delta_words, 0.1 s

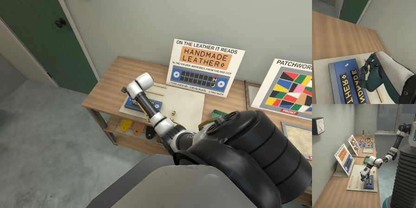R -113 671 549, 0 100 0, -44 0 90, 12, tips 18 28 106, 18 65 107, 6 45 63, -10 43 56, -22 42 51. Base. Head -38 55. Camera 739, 0 82 57, 100 0 0

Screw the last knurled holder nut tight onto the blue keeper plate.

R left 23 down 2 near 13 cw 9 close 12t500506497i501493497m500500500r500500500l501500500 B500500500
